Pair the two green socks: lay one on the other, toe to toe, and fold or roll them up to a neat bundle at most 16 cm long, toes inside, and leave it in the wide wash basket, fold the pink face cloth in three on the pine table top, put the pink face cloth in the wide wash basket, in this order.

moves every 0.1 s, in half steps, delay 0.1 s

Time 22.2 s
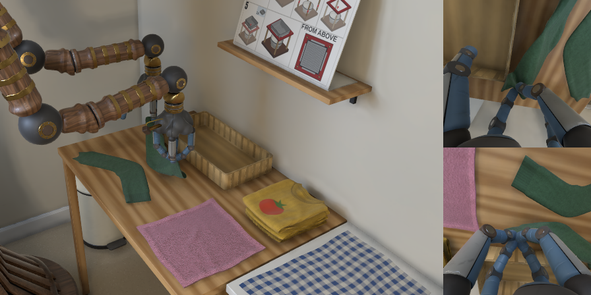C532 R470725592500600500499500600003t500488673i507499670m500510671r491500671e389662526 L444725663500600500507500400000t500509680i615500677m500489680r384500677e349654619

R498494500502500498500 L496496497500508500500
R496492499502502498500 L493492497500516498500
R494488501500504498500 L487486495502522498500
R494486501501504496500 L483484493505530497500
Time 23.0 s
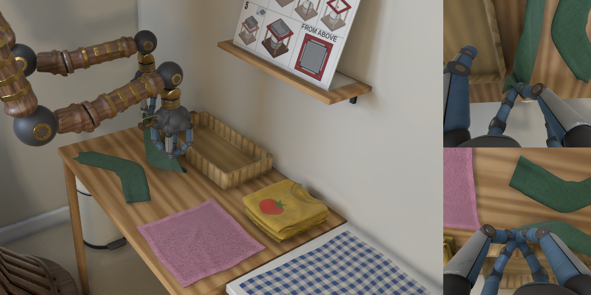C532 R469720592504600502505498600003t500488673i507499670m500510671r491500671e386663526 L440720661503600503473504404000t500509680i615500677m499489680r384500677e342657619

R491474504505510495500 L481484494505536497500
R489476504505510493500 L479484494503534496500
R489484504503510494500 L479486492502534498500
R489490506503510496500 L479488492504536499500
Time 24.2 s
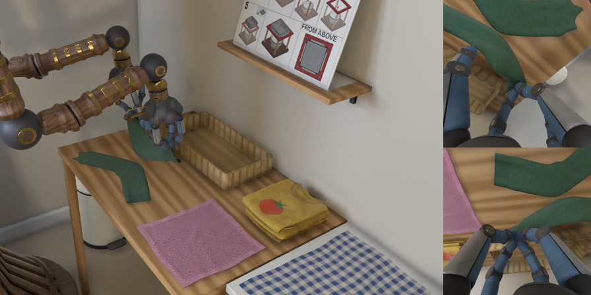C532 R465714596514599509529487595003t500488673i507499670m500510671r491500671e377665524 L424714654512599509412514455000t500508680i615500677m498490680r384500677e319665620

R491498504503512496500 L462500485506536499500
R491498504503510496500 L462498485506536499500
R493498505504508499500 L462498485506536499500
R493500505502508498500 L464500485508534501500
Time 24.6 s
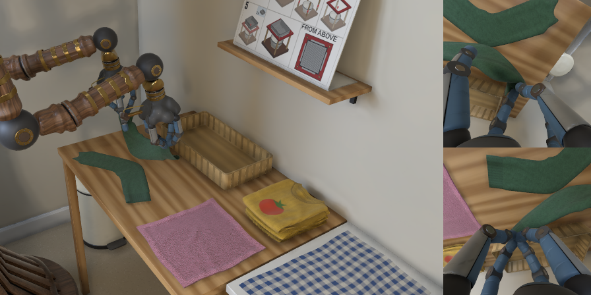C532 R463714597516598510537485592003t500488673i507499670m500510671r491500671e374666524 L417714650515598510403517481000t500508680i615500677m498490680r384500677e308667620

R493500503502506498500 L466500485506534501500
R496498501502506498500 L468498486506532501500
R496498499 L474500489504524499500
R496498501500502500500 L481500492502516498500
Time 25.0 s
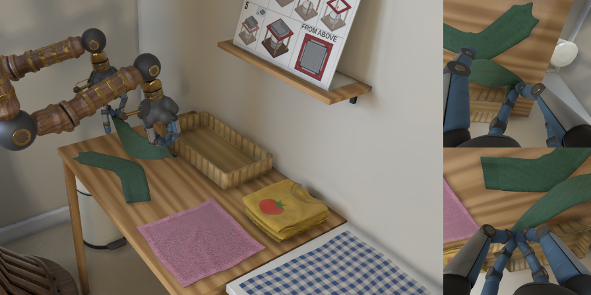C532 R463714598518598510541483589003t500488673i507499670m500510671r491500671e373666523 L410714648517598511402516506000t500508680i615500677m497490680r384500677e299668620

R498498502500502500500 L489498496502508500500
hold
hold
hold
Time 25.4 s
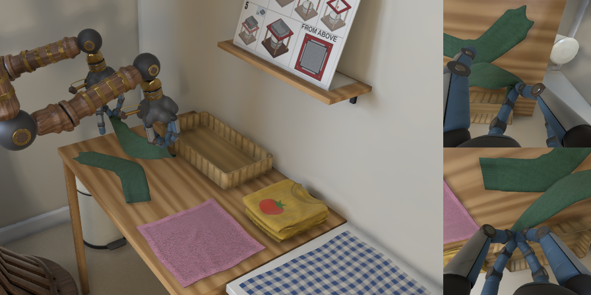C532 R462714598518598510542483589003t500488673i507499670m500510671r491500671e373666524 L408714647518598511402516512000t500508680i615500677m497490680r384500677e295668621

hold
hold
hold
hold
R508506510505500497500 L510506512502508502500
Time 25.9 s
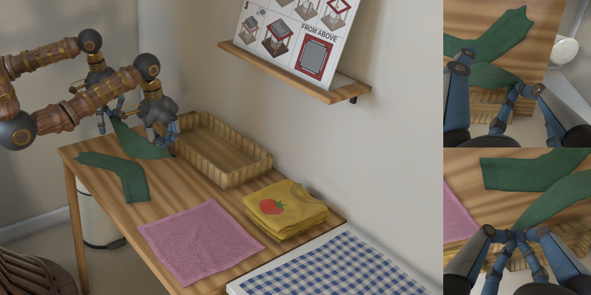C532 R462714598518598510542483589003t500488673i507499670m500510671r491500671e373666524 L408714647518598511402516511000t500508680i615500677m497490680r384500677e296668621

R522512525511498496500 L522512525505516505500
R533518539515498495500 L533518539507522505500
R539522542518498491500 L538522544509526508500m503547460
R517522519516498491500 L521520526509522508500
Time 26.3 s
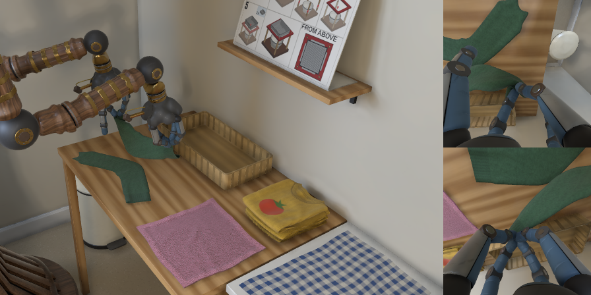C532 R467716603520597517541476588003t500488673i507499670m500510671r491500671e375666524 L413716652516598512403513522000t500508679i615500677m497490680r384500677e302667620

R490518490514498492500 L496518499505516505500
R466514467509500494500 L470514474501508504500
R454512455505500495500 L455510457499502504500
R450514452503500496500 L450512450497500504500
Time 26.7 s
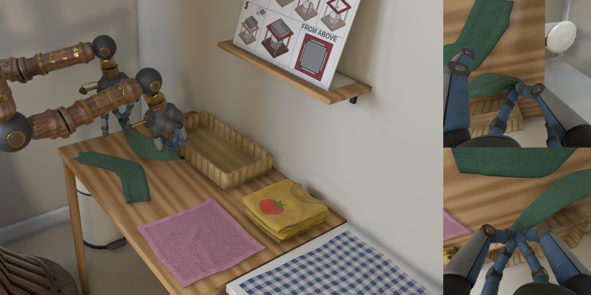C532 R467721604524593526539466586003t500488673i507499670m500510671r491500671e367667521 L414721653512598514406507534000t500508679i615500677m497490680r384500677e304667620

R452518450 L450516450495500503500
R453524448 L454522451493500505500
R454528453 L454528451493500507500
R460536456498500502500 L456536455493500507500
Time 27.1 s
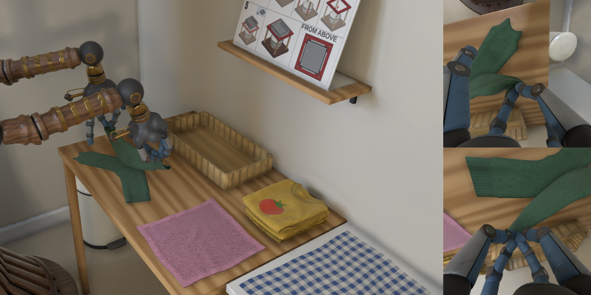C532 R456725593526593527538464585003t500488673i507499670m500510671r491500671e351668517 L403725642510599511406506534000t500508679i615500677m497490680r384500677e294668620

R463544460495500503500 L461544458493500507500e474498509
R468548465495500503500 L466548465493500507500
R471548470495500503500 L471548470493502507500
R476544475495500503500 L474546475493500505500
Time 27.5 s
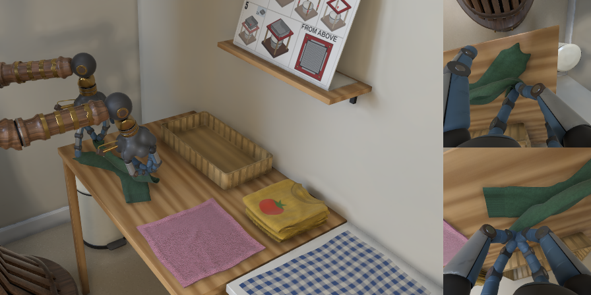C532 R449734584524594525539467586003t500488673i507499670m500510671r491500671e341667515 L395734633505600506406502534000t500508679i615500677m497490680r384500677e287667622

R479538480 L479540480493500505500
R483534483498500502500 L485534483495500505500
R486528487497500504500 L487528485497500504500
R491516492 L491516492498500502500
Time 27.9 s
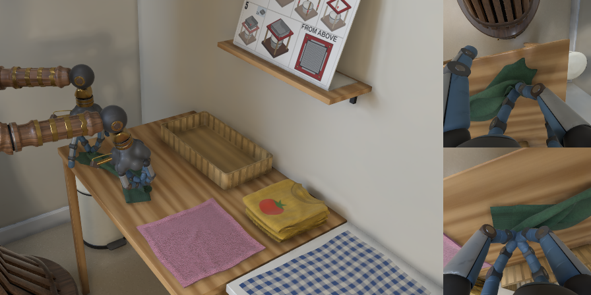C532 R444743579522595523539470587003t500488673i507499670m500510671r491500671e337666514 L390743628500600501406500534000t500508679i615500677m497490680r384500677e286667622

hold
hold
hold
hold
R505482507 L509484504500500498500
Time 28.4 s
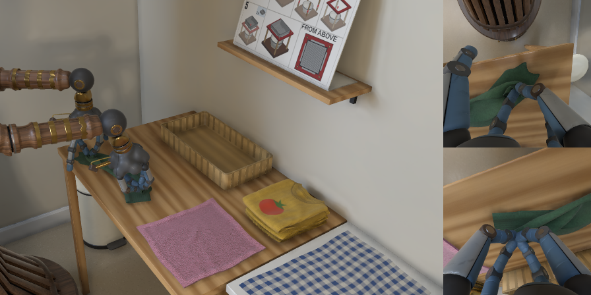C532 R443746578521595522539471587003t500488673i507499670m500510671r491500671e337666513 L389745627500600500406500534000t500508679i615500677m497490680r384500677e286667622

R513464515502500498500 L520466510503498496500
R522446523 L533448519505498497500
R529434528502500498500 L542436524505496497500
R536426535503500496500 L549430530505496495500
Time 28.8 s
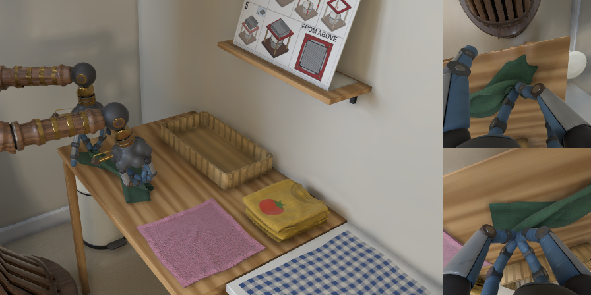C532 R446739581522595523539470587003t500488673i507499670m500510671r491500671e340666514 L393739630502600502406501533000t500508679i615500677m497490680r384500677e288667621

R539430540503500496500 L552432534505496495500
R546436549503500496500 L555436545510496492500
R554442557505500497500 L557442554512498490500
R557450562 L560450560512500488500
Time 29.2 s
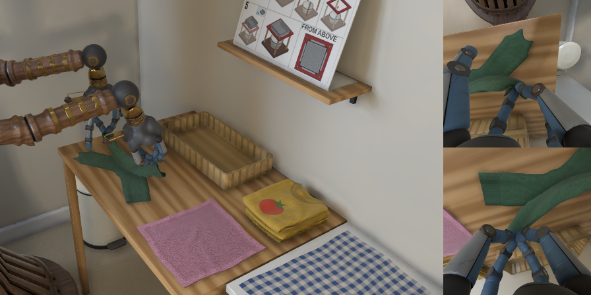C532 R455724591524594525539467586003t500488673i507499670m500510671r491500671e351668517 L405724638506600507405504530000t500508679i615500677m497490680r384500677e298668620

R559458564503500496500 L561456565514500488500
R559472564505500495500 L561470566514500488500
R556486561 L557484564512500488500
R542492549505500497500 L544494549508500491500
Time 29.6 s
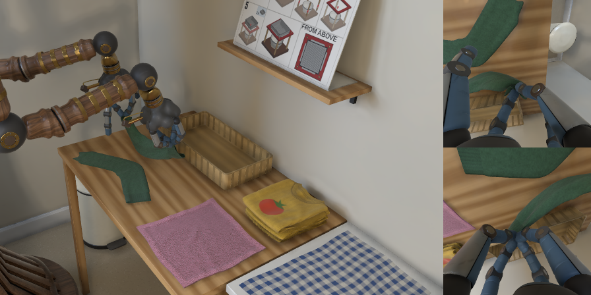C532 R469715605526593527538464585003t500488673i507499670m500510671r491500671e369667522 L419715652514598516405509530000t500508679i615500677m497490680r384500677e309667620

R529496532505500497500 L529498532505500493500
R512498512 L511498516
R502498502
R496498499 L498498498
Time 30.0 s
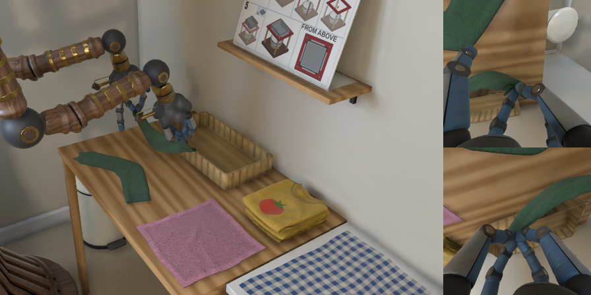C532 R476715613527592529538462584003t500488673i507499670m500510671r491500671e377665525 L427715661518596520406512531000t500508679i615500677m497490680r384500677e314666620

L498500498
L498500500502500500500
hold
hold
